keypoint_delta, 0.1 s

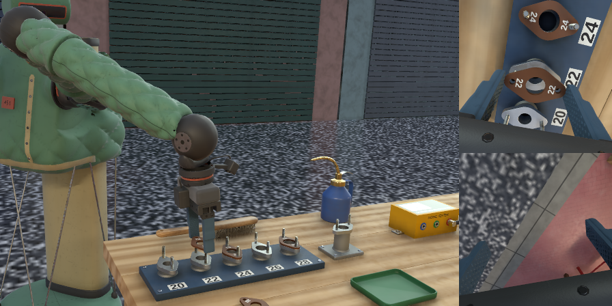R -778 122 1266, 0 100 0, 94 0 -34, 110. L -42 378 898, 8 100 4, 43 0 -90, 69. Camera 454, 1 22 98, 100 -4 0

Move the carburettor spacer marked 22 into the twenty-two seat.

R500500500 L499503499496501511505501491
